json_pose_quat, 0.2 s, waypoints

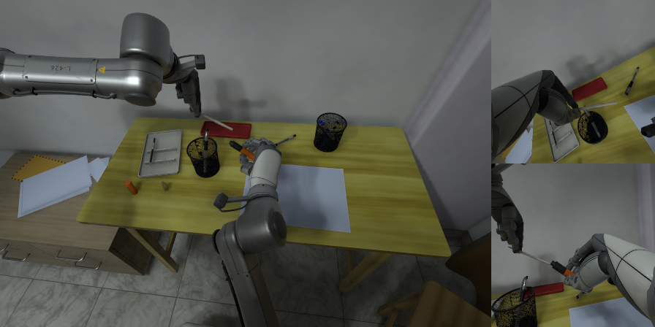R 608 -110 157, 70 50 -51, 71 -43 56, 9, tips 16 33 135, 25 59 135, 5 59 134, -12 69 132. L 679 31 220, -10 -9 -99, -98 -14 12, 0, tips 17 -42 134, 18 -58 136, 7 -48 68, -11 -47 60. Base. Camera 199 -199 627, 61 14 -78, 16 -99 -6
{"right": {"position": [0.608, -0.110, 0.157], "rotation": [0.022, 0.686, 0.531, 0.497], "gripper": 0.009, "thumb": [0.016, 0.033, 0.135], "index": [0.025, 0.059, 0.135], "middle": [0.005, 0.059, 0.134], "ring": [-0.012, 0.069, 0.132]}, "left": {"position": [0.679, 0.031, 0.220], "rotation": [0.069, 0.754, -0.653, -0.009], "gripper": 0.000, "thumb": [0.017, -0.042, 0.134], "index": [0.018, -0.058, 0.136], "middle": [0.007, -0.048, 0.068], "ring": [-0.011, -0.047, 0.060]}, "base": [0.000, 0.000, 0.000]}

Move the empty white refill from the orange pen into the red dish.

{"right": {"gripper": 0.000, "thumb": [0.024, 0.074, 0.116], "index": [0.020, 0.034, 0.122], "middle": [0.006, 0.046, 0.127], "ring": [-0.011, 0.069, 0.132]}, "left": {"position": [0.719, 0.037, 0.190], "rotation": [0.104, 0.739, -0.663, 0.056], "thumb": [0.020, -0.056, 0.129], "index": [0.020, -0.044, 0.130]}}
